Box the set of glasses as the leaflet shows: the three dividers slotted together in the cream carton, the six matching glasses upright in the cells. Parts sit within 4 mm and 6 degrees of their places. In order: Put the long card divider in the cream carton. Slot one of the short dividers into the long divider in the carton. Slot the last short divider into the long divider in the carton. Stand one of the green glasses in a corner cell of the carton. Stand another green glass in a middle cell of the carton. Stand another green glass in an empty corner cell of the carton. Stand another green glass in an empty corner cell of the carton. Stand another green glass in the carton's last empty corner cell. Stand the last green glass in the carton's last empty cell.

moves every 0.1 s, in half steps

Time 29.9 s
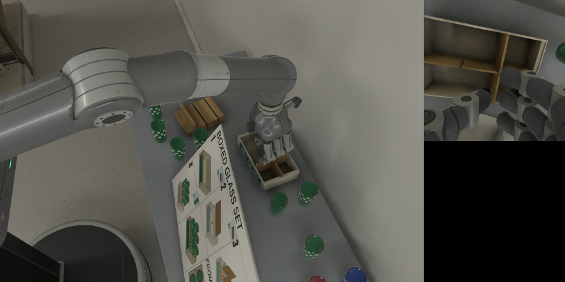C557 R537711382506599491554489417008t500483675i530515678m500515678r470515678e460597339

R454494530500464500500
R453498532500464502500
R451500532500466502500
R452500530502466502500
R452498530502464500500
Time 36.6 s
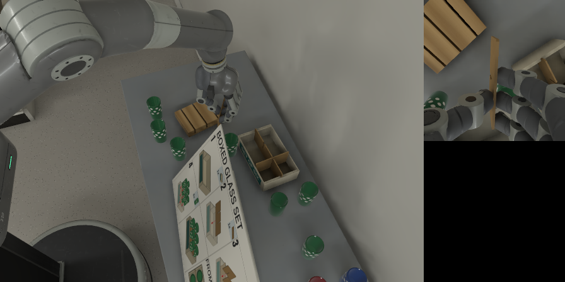C557 R506699406509600497596490474000t500489675i530508677m500509678r470509677e449576342

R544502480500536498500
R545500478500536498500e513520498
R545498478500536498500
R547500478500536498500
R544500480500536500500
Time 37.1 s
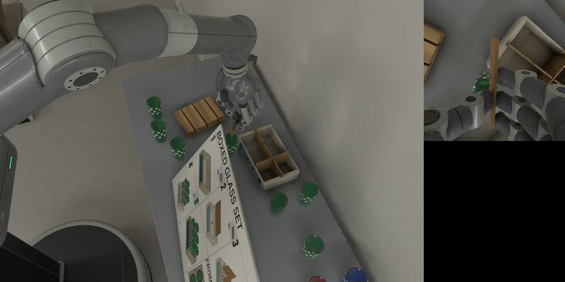C557 R519699400509599494581489442000t500489675i530508677m500509678r470509677e452581342

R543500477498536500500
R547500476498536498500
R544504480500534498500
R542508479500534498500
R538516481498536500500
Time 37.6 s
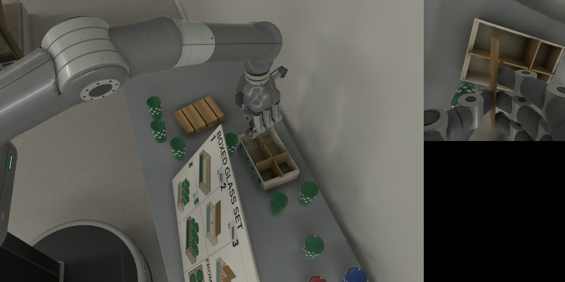C557 R531700394506599491556489418000t500489675i530508677m500509678r470509677e455590345

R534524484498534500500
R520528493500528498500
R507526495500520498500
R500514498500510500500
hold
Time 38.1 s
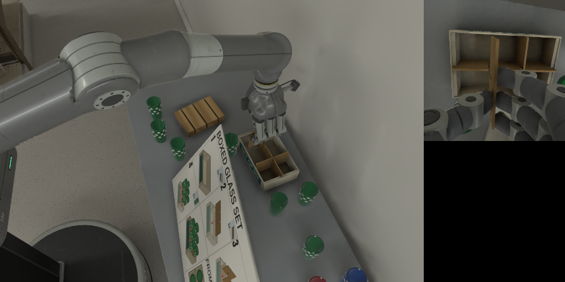C557 R535706392504599489539488409000t500489675i530508677m500509678r470509677e457599347

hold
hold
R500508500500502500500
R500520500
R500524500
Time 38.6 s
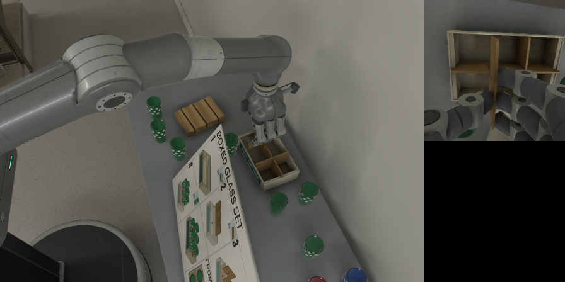C557 R535709392504599489538488408000t500489675i530508677m500509678r470509677e457601348

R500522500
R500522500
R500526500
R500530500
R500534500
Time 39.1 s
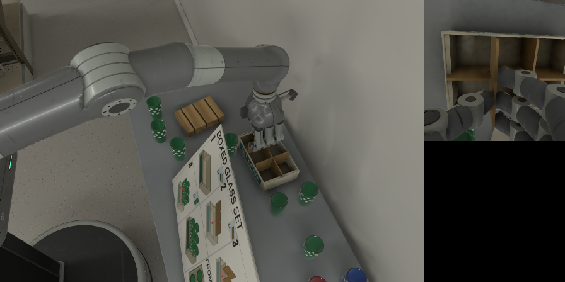C557 R534716392504599489539488408000t500489675i530508677m500509678r470509677e458605349

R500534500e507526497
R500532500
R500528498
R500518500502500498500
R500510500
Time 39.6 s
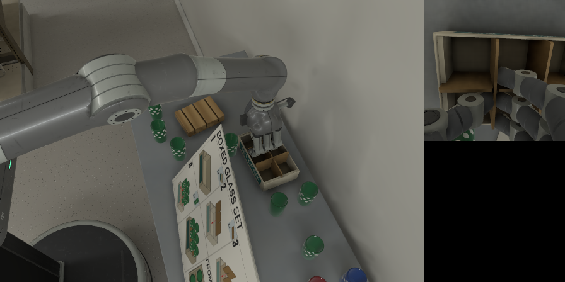C557 R535723392504599489538489408000t500489675i530508677m500509678r470509677e459611349

R500502500
hold
hold
R500500500500500502500t500519491i500489495m500489496r500490496
Rt500507498i500496499m500496499r500497499
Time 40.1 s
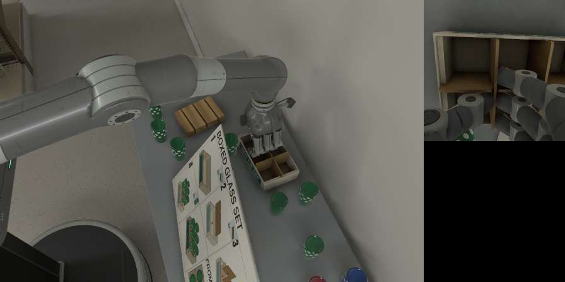C557 R535724392504599490538489408000t500489675i530508677m500509678r470509677e459611349

Rt500499500i500501500m500501500r500501500
Rt500498500i500502500m500502500r500502500
Rt500497499i500503499m500503499r500503499
Ri500502500
Ri500502500r500502500
Rt500499500i500503500m500503500
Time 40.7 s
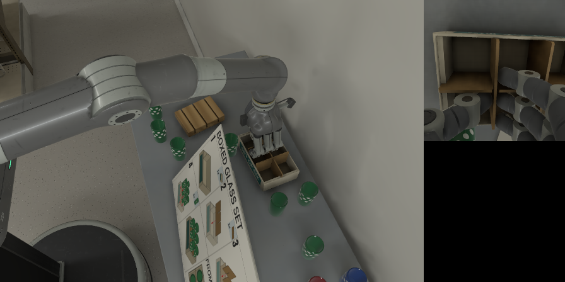C557 R535724392504599490539489408003t500485674i530512677m500512677r470513677e459612349

R500496500t500499501m500503501r500502501
R500476500t500498501i500502501
R498450500500500498500i500502501
R487428506503502494500
R469420515506504491500
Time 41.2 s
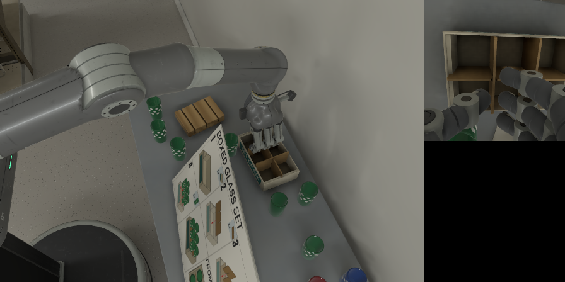C557 R533714393506599491538489408008t500483675i530515678m500515678r470514678e458601347

R445438531506504489500
R427466541506504489500r500501501e466416498
R432488538506504491500e471442503
R450498527505502493500e479462506
R475500514
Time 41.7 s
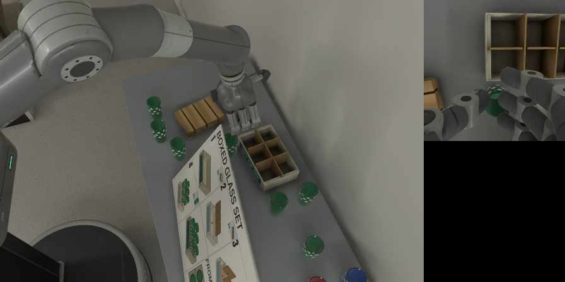C557 R519705401515599496534491406008t500483675i530515678m500515678r470515678e450581347

R493500505500500500500
hold
hold
hold
hold
Rt500496502i500506502m500504501r500506502
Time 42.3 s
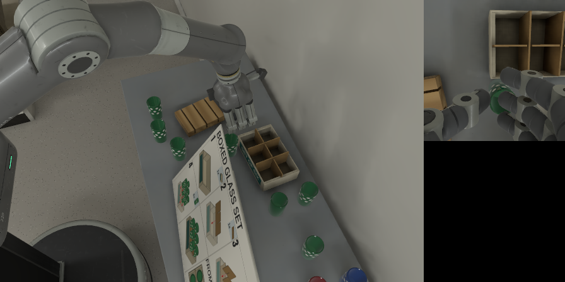C557 R517705403516599496534491406008t500483675i530515678m500515678r470515678e449580347

Rt500478507i500525505m500522506r500529506
Rt500455508i500573500m500549506r500561503
Rt500435501i500596482m500563500r500585488
Rt500441494i500581475m500556494r500573481
Rt500461492r500553475
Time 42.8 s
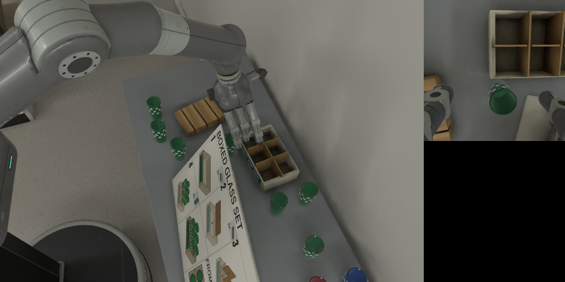C557 R517705403516599496534491406124t500427682i530605671m500575682r470596676e449580347

Rt500480494i500518487
Rt500491497i500508494r500515489
hold
R492500511t500507499m500492500
R476500530t500511500m500488500
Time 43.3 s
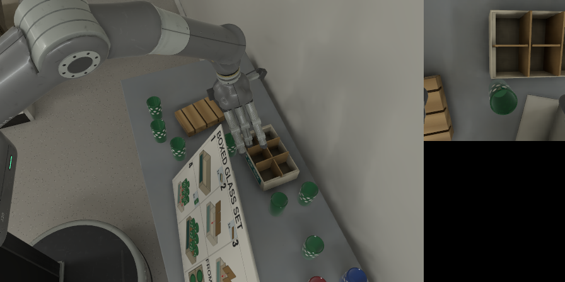C557 R516705404516599496534491406152t500409676i530625657m500589678r470624657e449580347

R454500548501502496500t500511500m500488500
R431500562503502493500t500509499m500489499
R416498560507504487500t500508499m500489499
R406500546510506479500t500507500m500489500e436444539
R408500525510506478500t500507500m500488500
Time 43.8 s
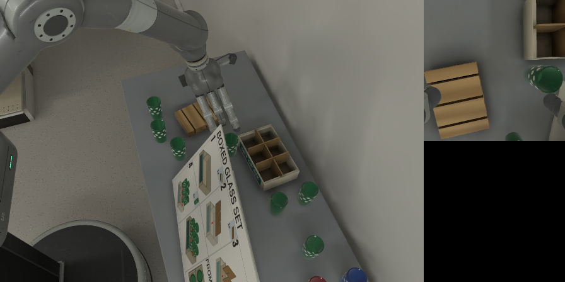C557 R500705417523597499530492405123t500423676i530625657m500570678r470624657e438571358

R419500507510506479500t500507500m500487501
R431500497509506483500t500508499m500488500
R436504492507506485500t500508499m500488500
R449506488504504491500t500508500m500489500e410482558
R467500492501502492500t500509500m500488500e409492560
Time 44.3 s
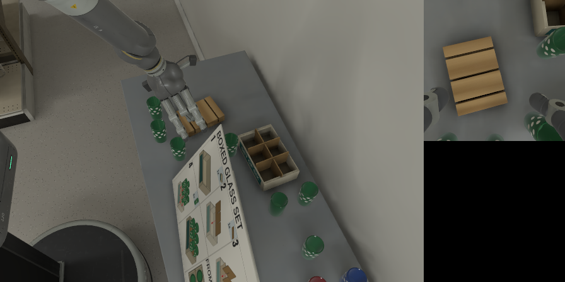C557 R479706418540591506525496403093t500435676i530625657m500551678r470624657e414561371

R479498494501502492500t500510500m500488500e419500552
R481498490501504494500t500510500m500495500e425504543
R479500490501504494500t500510500m500495500e430506538
R477500492503502493500t500509500e433508534
R477500492503502493500t500511500e435510531
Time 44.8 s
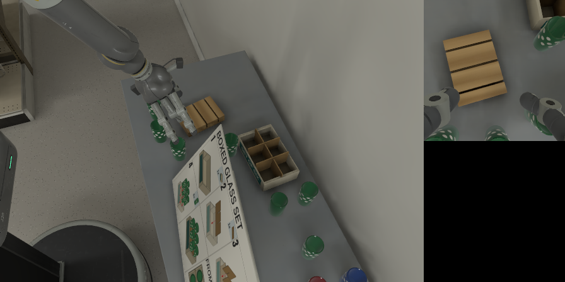C557 R473705416546588508522497403070t500447676i530625657m500541678r470624657e394562383

R477500492501502494500t500506500m500499500e438512527
R476500489501502492500t500507499i500498501m500487497r500497502
R466502486502504490500t500503500i500500499m500499500r500501500
R454502483504504489500t500505500i500501499
R451502481505504487500m500506501
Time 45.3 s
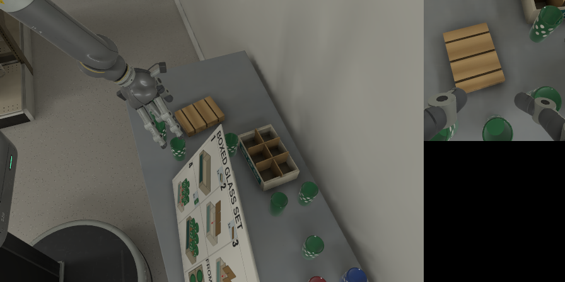C557 R464705412553584509519499402057t500456676i530624657m500536678r470624657e373566391

R453504481503504484500
R457512482503504484500
R462520485505504485500
R478516490
R493506495501502496500
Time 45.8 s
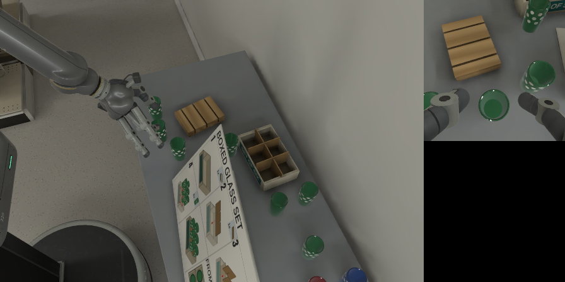C557 R454708408563577510516500401057t500458676i530625656m500539678r470625657e347579396

hold
R500502500
R498504502
R500518500
R500534500e509524516
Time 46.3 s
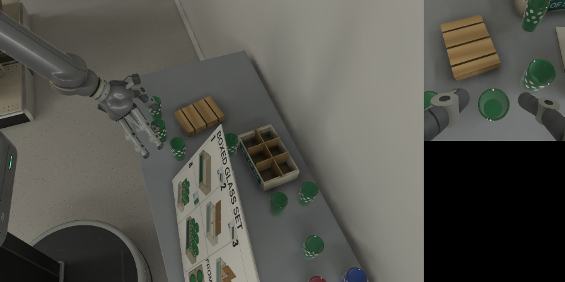C557 R454710408564577510516500401057t500458676i530625656m500539678r470625657e346582397

R500538500e513526517
R500534498e512526514
R500528498e510522512
R500524500e508518510
R500514500e505510505
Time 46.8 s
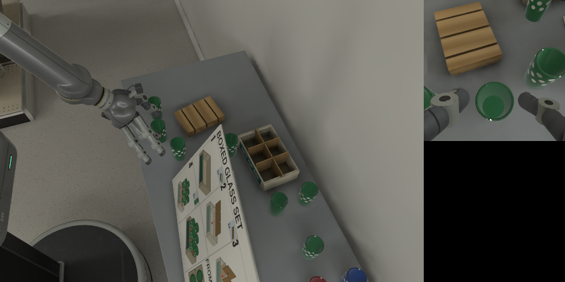C557 R454719408564576510516500401057t500458676i530625656m500539678r470625657e349588400

hold
hold
R500500498
Rt500503500m500497500
Rt500505500m500495500
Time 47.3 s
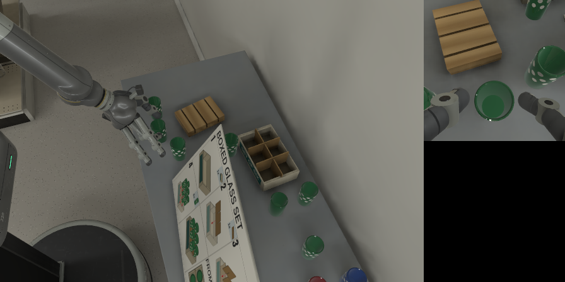C557 R454720408564577510516500401057t500458676i530625656m500539678r470625657e349589401

Rt500505500
Rt500505500m500495500
Rt500505500m500495500
Rt500505500m500495500
Rt500505500m500495500
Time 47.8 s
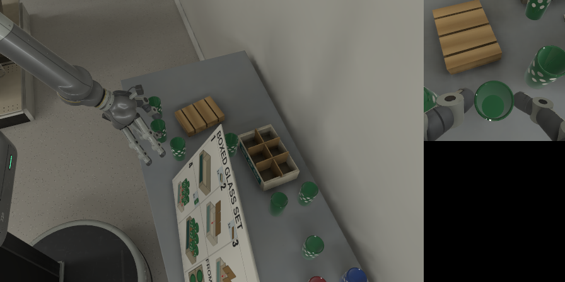C557 R454720408564577510516500401044t500465676i530625656m500532678r470625657e349589401

Rt500502500m500501500
Rt500504499i500498502m500494499r500498502
Rt500508497i500493506m500487496r500494505
Rt500512496m500481494r500493506
Rt500511497i500493506r500492506
Rt500511497i500492506m500482494r500492506
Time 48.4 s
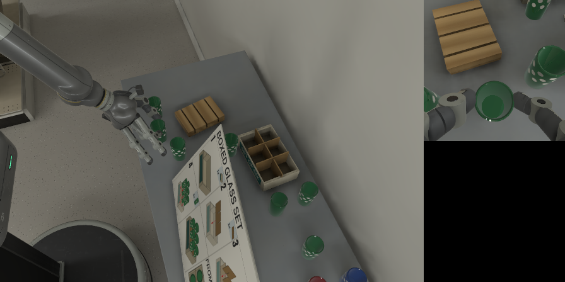C557 R454720408564577510516500401039t500468675i530619662m500530678r470618662e349589401

Ri500492506m500482495r500492506
Ri500492506r500492505
R500496500i500492505r500492505
R500478500i500492505r500492505
R500456500r500492505e504452480
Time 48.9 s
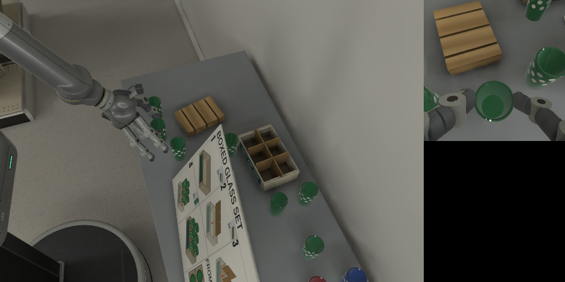C557 R454718408564577510516500401039t500468675i530606671m500530678r470606670e349587400

R500428498i500494503r500492505e507426465
R508408500i500495503r500492504e507412452
R533414506e528424460
R565432512i500496502r500496502e551448477
R592462517
